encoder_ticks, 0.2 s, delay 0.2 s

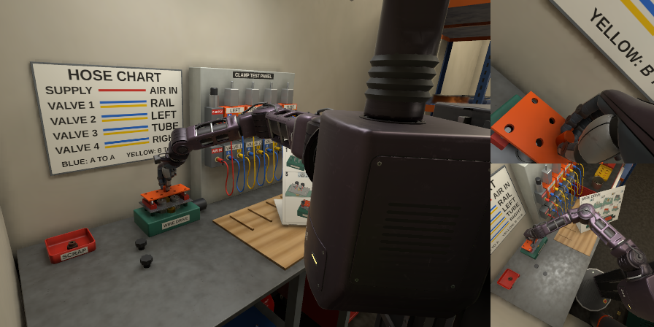R joints 92 76 -109 81 58 -54 68, 502 -525 130, 0 0 -100, 69 -72 0, 8, tips 12 29 105, 20 51 106, 5 49 105, -8 35 47, -18 35 43. Torso joints 727. Base. Camera 203 325 497, 4 -95 -30, -100 -5 4
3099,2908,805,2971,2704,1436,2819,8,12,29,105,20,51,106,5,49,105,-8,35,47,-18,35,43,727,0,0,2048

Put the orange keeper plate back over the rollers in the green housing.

3084,2904,803,2967,2698,1449,2831,0,14,41,101,18,41,102,5,44,102,-9,36,47,-18,34,43,727,0,0,2048
